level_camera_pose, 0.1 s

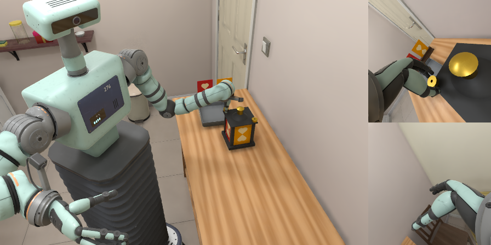R -148 427 267, 90 27 35, 36 0 -93, 81, tips 13 -10 103, 18 89 104, 3 90 105. L 167 826 1107, 0 100 1, -14 1 -99, 34, tips 12 -16 105, 20 -63 105, 6 -63 105. Base. Camera 1008, -4 63 77, 100 6 0
R463607317590527535536500407081t500500500i500500500m500500500 L542707527500600501486501401034t500500500i500500500m500500500 B500500500

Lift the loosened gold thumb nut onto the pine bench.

R463607317590527535536499407081 L541706527501600500444500417034
